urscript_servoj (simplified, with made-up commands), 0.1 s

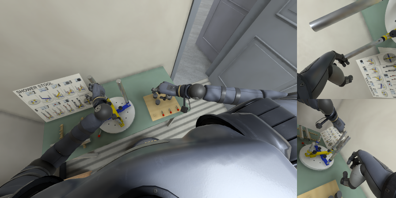R joints -11 73 -27 135 34 -17 17, 371 -174 303, 28 30 -91, 62 67 41, 14, tips 17 26 106, 17 67 107, 6 44 74, -10 40 66, -22 39 59. L joints 22 32 -59 122 -37 -86 -6, 508 191 338, 56 77 -31, -80 60 5, 37, tips 15 -21 124, 24 -72 126, 6 -73 125, -10 -40 66, -22 -39 60. Torso joints 847. Base. Head -20 62. Camera 111 -22 821, 44 -16 -88, -34 -94 0
right: servoj([-0.1998, 1.2678, -0.4726, 2.3502, 0.5993, -0.2939, 0.2986])
right: rq_move(217)
right: set_thumb([0.017, 0.026, 0.106])
right: set_index([0.017, 0.067, 0.107])
right: set_middle([0.006, 0.044, 0.074])
right: set_ring([-0.010, 0.040, 0.066])
right: set_little([-0.022, 0.039, 0.059])
left: servoj([0.3837, 0.5556, -1.0288, 2.1243, -0.6377, -1.5004, -0.0991])
left: rq_move(158)
left: set_thumb([0.015, -0.021, 0.124])
left: set_index([0.024, -0.072, 0.126])
left: set_middle([0.006, -0.073, 0.125])
left: set_ring([-0.010, -0.040, 0.066])
left: set_little([-0.022, -0.039, 0.060])
set_torso([0.847])
set_base([0.000, 0.000, 0.0000])
set_head([-0.3475, 1.0820])

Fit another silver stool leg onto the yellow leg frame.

right: servoj([-0.1996, 1.2692, -0.4710, 2.3523, 0.6003, -0.2953, 0.3000])
right: set_index([0.016, 0.067, 0.108])
right: set_little([-0.021, 0.039, 0.058])
left: servoj([0.3919, 0.4945, -0.9558, 2.1199, -0.5728, -1.6395, -0.1119])
left: set_index([0.024, -0.072, 0.125])
left: set_middle([0.006, -0.072, 0.125])
left: set_little([-0.021, -0.039, 0.059])
set_torso([0.846])
set_base([0.000, 0.000, -0.0002])
set_head([-0.3451, 1.0812])
